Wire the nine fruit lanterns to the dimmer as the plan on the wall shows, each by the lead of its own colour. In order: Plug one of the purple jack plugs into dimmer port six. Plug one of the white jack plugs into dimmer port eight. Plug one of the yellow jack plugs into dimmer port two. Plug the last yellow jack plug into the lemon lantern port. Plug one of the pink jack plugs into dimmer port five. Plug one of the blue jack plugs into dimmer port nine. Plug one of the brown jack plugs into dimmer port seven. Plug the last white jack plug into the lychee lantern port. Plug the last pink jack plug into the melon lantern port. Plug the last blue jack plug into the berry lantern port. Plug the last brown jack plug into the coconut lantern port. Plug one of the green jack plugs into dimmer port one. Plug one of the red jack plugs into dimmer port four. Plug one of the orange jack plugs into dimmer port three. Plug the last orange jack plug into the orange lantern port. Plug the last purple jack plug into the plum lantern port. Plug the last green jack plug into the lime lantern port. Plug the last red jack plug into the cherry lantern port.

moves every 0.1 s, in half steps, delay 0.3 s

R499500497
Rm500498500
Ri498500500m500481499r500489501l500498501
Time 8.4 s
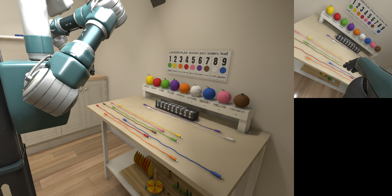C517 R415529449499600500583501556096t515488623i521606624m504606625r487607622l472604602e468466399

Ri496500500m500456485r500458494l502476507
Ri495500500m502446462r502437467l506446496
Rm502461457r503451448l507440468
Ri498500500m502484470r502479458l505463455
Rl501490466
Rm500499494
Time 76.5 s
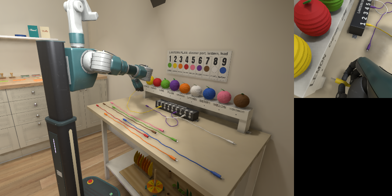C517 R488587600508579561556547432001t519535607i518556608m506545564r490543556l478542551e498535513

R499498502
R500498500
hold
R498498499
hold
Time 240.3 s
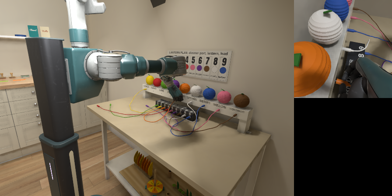C517 R563588530523585547553529420000t516536606i518557609m507545563r490543556l478541551e539517449

R514498509t504512494i503487492
R509500505501496498500t502500500i500499500
R508500502501494498500t502498501i500501500
R504500501500492500500t502498500
R497498497500492500500t501498501i500502500
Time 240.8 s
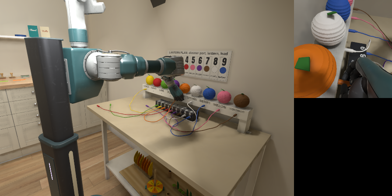C517 R565588531524585546552529419000t513537605i518557609m507545563r490543556l478541551e538518451

R492496493500492500500t501497500i500503500
R490498492500494500500t501491502i499509500m500499504r500498503l500500502
Rt501491502i499507499m500499506r500497504l500499503
Rt501497500m500500507r500498506l501498506
R496498499m500500506r500500504
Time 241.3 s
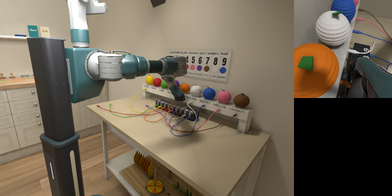C517 R565588531521585548557529423005t516532606i518560609m507544563r490543556l478541551e539517449

Rm500500505r500500503l500500503
R497488495t501501500r500500502l500500502
R495472490r500500502l500500502
R488452486500496500500r500500502
R479436481498492499500r500500502
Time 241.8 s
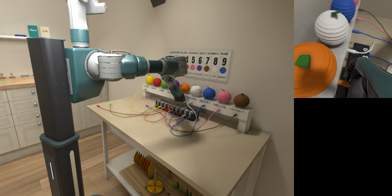C517 R565588531520585548558529424013t517527606i517566608m507543573r490540563l479540557e540517448

R467440485497484497500
R454464493497476497500
R442486502495468496500t500499500i500501500
R439496505496464494500
R437500507496462494500
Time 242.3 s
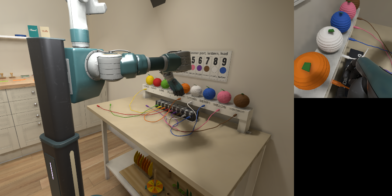C517 R558575528516586549566528430012t518528607i517566608m507543574r490540566l479540559e543510442

R437500507496462494500t500499500
R438502509496462492500
R441506512496464492500e495492509
R446514516498464493500
R451522520498462493500
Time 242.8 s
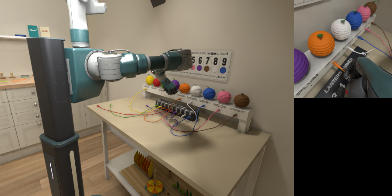C517 R543575529505587549586522453014t517527607i517567608m507544574r490540566l479540559e543508441

R457528522498462493500
R458530524498462493500
R458532526500462494500
R458532526501464492500
R458532524501464492500
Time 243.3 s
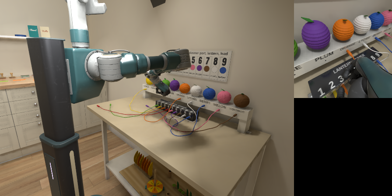C517 R530580534494588547598515485014t517526607i517567608m507544574r490540566l479540559e542509444

R458532526502462492500
R458534524502462492500
R455538521502462492500
R451538520502464492500
R452538518504464495500
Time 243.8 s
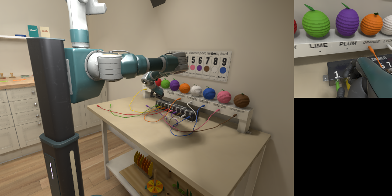C517 R519589542484589543598508519014t517526607i517567608m507544574r490540566l479540559e540513448

R455536515504468495500
R460530512504472495500e492512512
R472520508503480497500
R486508504
hold
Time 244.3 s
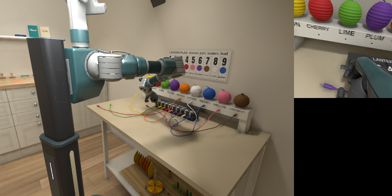C517 R507600546476589538587502549014t517526607i517567608m507544574r490540566l479540559e537518452

hold
hold
R497504503500508500500t500501500i500499500
R496508507500516500500t500504499i500497499r500500499
R494510511500520500500t500502500i500498500r500499500
R494510513501522498500t500502499i500498499r500499500
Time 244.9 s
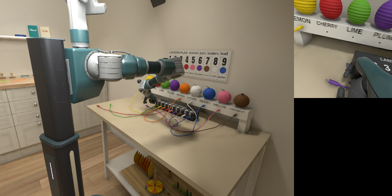C517 R505601547475589538584501554014t517526607i517567608m507544574r490540566l479540559e536520454

R494512511501522498500t500505498i501495498m500500498r500500498l500500498
R494514511500522500500t500499500i500499500m500500501r500501500l500499500
R496512511500522500500t500502499i500497499m499500500r500501499l501500500
R494512511500522500500t500498501i500502501m499500502r500500501l500500501
R493518508498520499500m500500501r500500501l500500501
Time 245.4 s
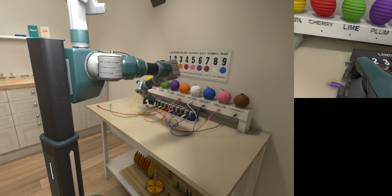C517 R504604550482589542592500540008t517530605i518564607m507543573r490540565l479540559e532523459

R496524507498516499500
R496526505501510498500
R497524501
R498514499
hold
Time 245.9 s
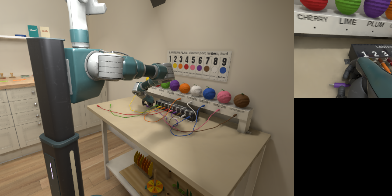C517 R504610553490589544598501521009t517530606i518564607m506543574r490540566l478539560e525529466

R498502499
Rt500502501i500498501
Rt500504501i500496501
Ri500495500
Rt499503500i500495500
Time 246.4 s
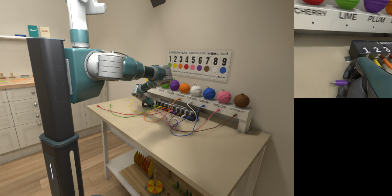C517 R504612553491589544598500520009t518530606i518564607m506543574r490540566l478539560e525531466

Rt499502500i500495500
Rt499501500i500499500
Rt500502498i501496498m500500499r500500499l500500499
Rt500506497i501493497m500500497r500500497l501500497
Rt501509495i502490495
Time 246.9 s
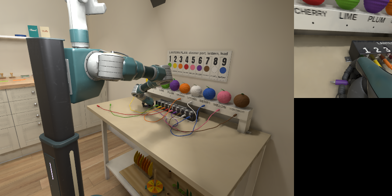C517 R504612553491589544598500520003t518533607i518559608m506543574r490540566l478539560e525531466

Rt500509496m500500497r500500497l501501497
Rt500509496m500500497r500500497
Rm500500497r500500497l500500498
Rm500500497r500500497l500500498
R498498499m500500497r500500497l500500498
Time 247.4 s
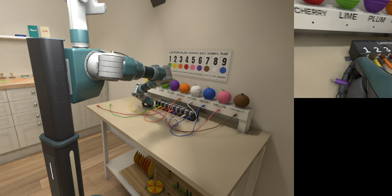C517 R504612553491589544598500520000t519534605i519556607m507543571r490540563l479539557e525531466

R499488497500500500500
R497474497t500507497i501493497m500500497r500501498l500501498
R492464493t500504498i501496498m500500497
R485458489i500497499m500501498
R480444483500504500500t500503498r499501499l500501499
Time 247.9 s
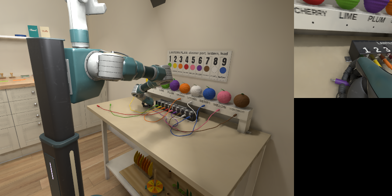C517 R504612553491589544598500520000t518535606i519556607m507543566r490540559l479540553e525530466

R480434477499508502500
R489442475498518506500t500504498i501495498r499502499
R501456477499528508500t500505498i501494497
R507468479499532508500t500506497m500501499
R511472478499534508500t500507497i501493496
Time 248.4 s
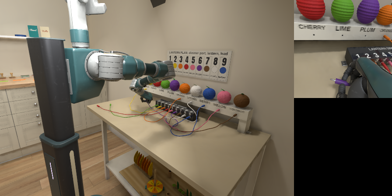C517 R501597549491589545599501516001t518534606i519557608m507544564r490542557l478542551e528522464

R513474479499536510500t500506497i501494496
R513474479501536511500t500503499i501496498
R514474482501536509500i501496497
R518476483501536509500
R526478485503538509500m500500501
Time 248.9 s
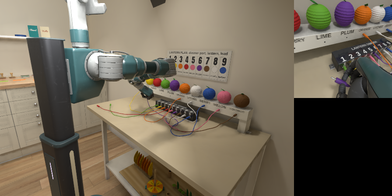C517 R504590544497589546599509489001t518535606i518556608m507545563r490543556l478542551e529520463

R533482490503538509500
R540488494504536508500
R546490500504536508500
R556494503506536508500
R565500508506534506500
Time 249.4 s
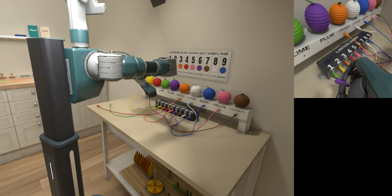C517 R511584540505588548588518456001t518535606i519557608m507545563r490543556l478542551e530520462

R574510512506532506500
R580518512506530506500
R575522510505522504500i501495497
R560522509502514501500t500504498i501494497
R535514507t500505497i501493496m500500499
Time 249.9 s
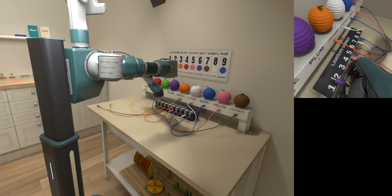C517 R528584542515586549568527432002t518535606i519557608m507545564r490543556l478542551e531522461

R515504507t500503499i501496498
R503496505
R499496502
Rm500500501
hold
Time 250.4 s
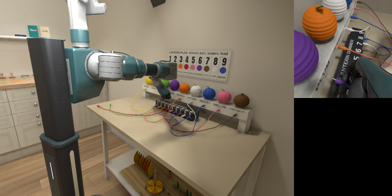C517 R542589544519586548559529425001t518534606i519556608m507545563r490543556l478542551e530524461

R498498499
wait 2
R500502500
R501504503
R503502503
R503498505
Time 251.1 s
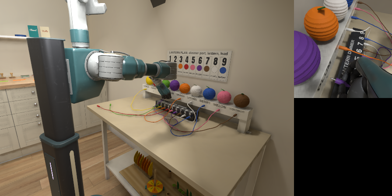C517 R542588545519585548560529425002t518534606i519556608m507545564r490543556l478542551e530524461

R503498503
R503498503
R505498504
R504498506
Rt501504499i501495497
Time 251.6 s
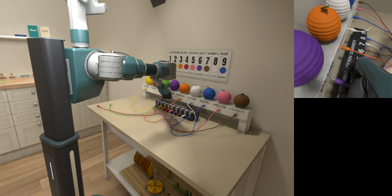C517 R544589546519586548560529425002t518534606i519556608m507545564r490543556l478542551e529524462

Ri501494497
R500498500t502505498i501493496
Rt502507498i501493496m500500499
R498498499t502508497i501492495
R490498491t502509496i501491494
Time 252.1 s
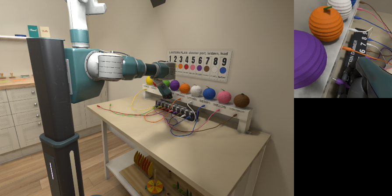C517 R544589547519586548560529425001t517534606i519556608m507545564r490543556l478542551e529525463

R480498483i502490494
R484498484t501506497i501493496
R492498493t501504498i501495497
hold
hold
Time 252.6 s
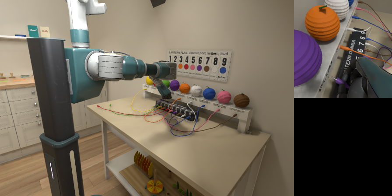C517 R542589545519585548560529425001t518534606i519556608m507545563r490543556l478542551e530524461

Rm500500501
hold
R497498503
R499498508
R501498509
R502498507
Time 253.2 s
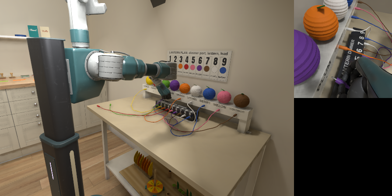C517 R542589545519585548560529425001t518534606i519556608m507545563r490543556l478542551e530524462

R503498505
R503498503
R503498503
R503498503
R503496503
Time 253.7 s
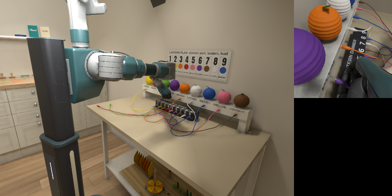C517 R543589547519586548560529425001t518534606i519556608m507545564r490543556l478542551e529525463

R506496502
R506494500t500506498i501494496
R506494500i501493496m500500499
R504496499t502508497i502492495
Rt503509496i502491494
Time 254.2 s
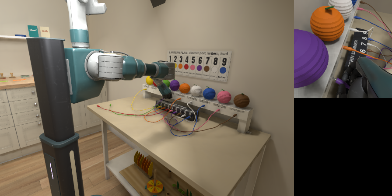C517 R544589548519586548560529425002t518534606i519556608m507545564r490543556l478542551e528525464

Rt503510496i502490494
hold
Rt503512494i503488492
R504496501t504519489i504482487m500499501
R504496501502502501500t504524485i505479483m500500501
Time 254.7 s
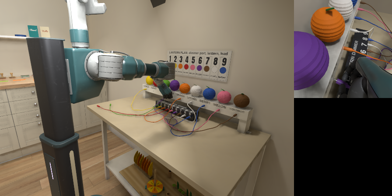C517 R545589548519586548560529425001t517534607i519556608m507545563r490543556l478542551e528524463

R504496499502506501500
R506496500501508498500i505478482
R508494501501510498500t505524484m500500499
R510494503500510500500
R516494509500510500500
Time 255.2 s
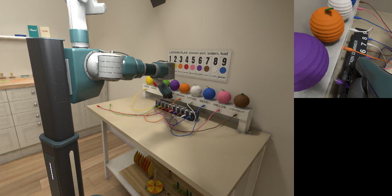C517 R545589548520585548558530424001t517535607i519556608m507545564r490543556l478542551e528525464

R521494513501510498500
R522496516501508498500
R526496517t505523485i505478483
R524496516503504499500
Rt506517490i504482488
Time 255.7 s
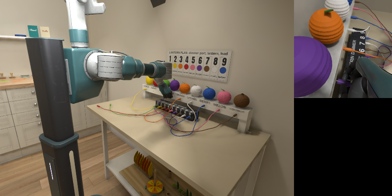C517 R546588549523586546552529420000t515536605i519556608m507545563r490543556l478542551e525525467

R508498502500498500500t503506497i501493496
R504498499500492500500t502499500i501500500
R504498499500492500500t502498500i500501500
R501500498500494500500t502498500i500502500
R496500494500492500500t501497500i499502500
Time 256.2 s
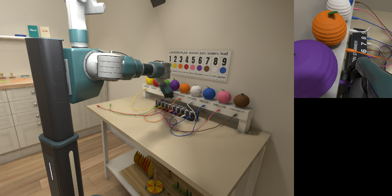C517 R549588550524585546552529420000t512536605i518557608m507545563r490543556l478542551e523525468

R492498491500492500500t501494501i499507500m500499502r500499501l500499501
R492498491t502491503i499508500m500499506r500500503l500500503
Rt503493501m500498507r500500504l500499504
Rt503498500m500499507r500499503l501497504
R496498499t501502500m500500505r501497504l501498504
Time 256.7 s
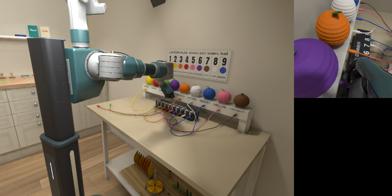C517 R549588550520585548557530424010t514529606i518564608m507544565r490542558l478541552e527524465

R497494497i500499500m500501504r500498504l501499504
R496482494t500501500r500499504
R493464489
R484448478r500500502
R473440466
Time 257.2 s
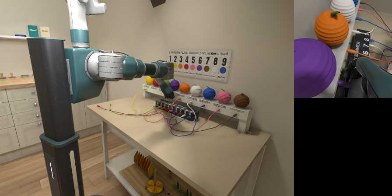C517 R548588549520585548557529424012t517528607i517566608m507543573r490540564l479539558e527524465

R456452454
R440472447t500499500i500502499
R425492440
R417504437
R416510435e512500483
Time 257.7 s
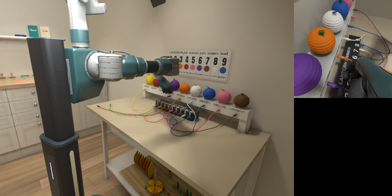C517 R541575541520585548557530424012t517527606i517566608m507544574r490540566l479539559e533518459

R417508437e507480492
R427506447
R442502458
R466502474
hold
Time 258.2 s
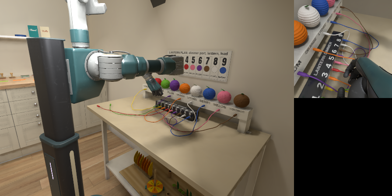C517 R519576524520585549557530424014t517527606i517568607m507544574r490540566l479539559e537515453

hold
hold
R496500499
hold
R496500499
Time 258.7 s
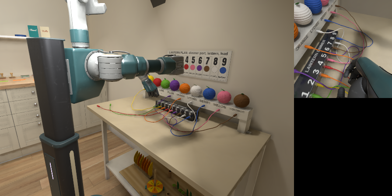C517 R515576521520585548557530423014t517527606i517568607m507544574r490540566l479539559e537516453

hold
R496500501
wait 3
B503503500
B511512500
B521524500
B530534500
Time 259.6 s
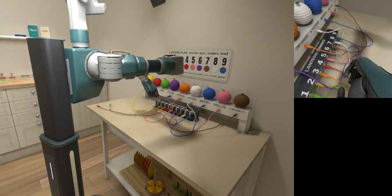C517 R515577521520585548557530423014t517527606i517568607m507544574r490540566l479539559e537516453

B536541500
B537542500
B534539500
B527530500
B517519500
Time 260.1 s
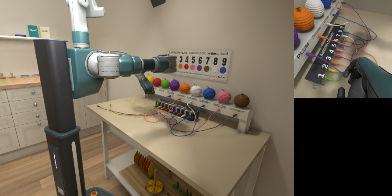C517 R507577544520586548557529423014t517527606i517568607m507544574r490540566l479539559e529516476

B507507500
hold
hold
hold
hold
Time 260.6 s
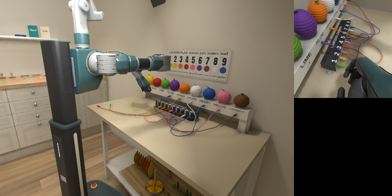C517 R503577556520585548557529423014t517527606i517568607m507544574r490540566l479539559e525516487

hold
hold
hold
R497496497
R496484494
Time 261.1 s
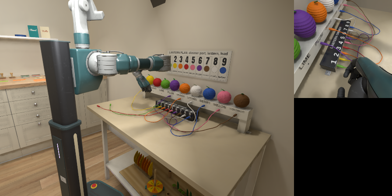C517 R504577555520585548557530423014t517527606i517568607m507544574r490540566l479539559e525516487

R492466491
R482448484500496500500e497426497
R471444480499490497500e489400501
R449466483497482497500e479420512
R427502491493474496500e467448531
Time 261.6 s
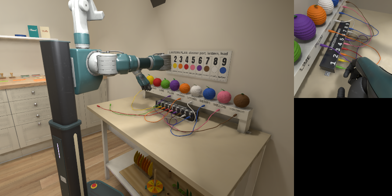C517 R503572554520585548557530424014t517527606i517568607m507544574r490540566l479539559e526514487

R419524497492468493500e460474544
R416532500494466492500
R415534497494466494500
R413534497494466492500
R413534497496464492500
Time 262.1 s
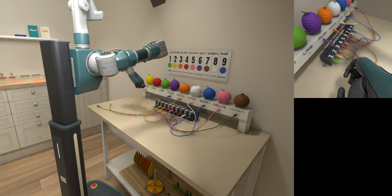C517 R487570551513587548574524437014t517527606i517568607m507544574r490540566l479539559e519496492

R414534499496464492500
R414534499496466492500
R414534499497466491500
R415536497499464491500
R415536497499464491500
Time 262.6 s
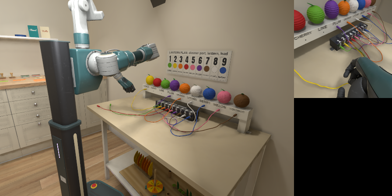C517 R464579551504588547592516463014t517527606i517568607m507544574r490540566l479539559e507500506

R415538497499466491500e445556535
R416542500499466491500e455586527
R418548499501466492500e463600517
R423552498501468492500e463602509
R434550497502472492500e466594501
